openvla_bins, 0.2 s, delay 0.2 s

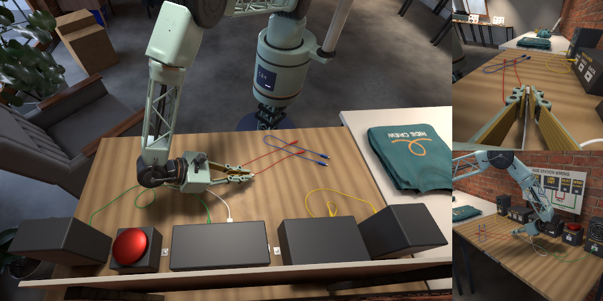R 68 94 818, 88 11 47, 18 83 -53, 10. Camera 770, -1 -58 -82

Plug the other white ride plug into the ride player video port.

140 128 116 157 146 155 0
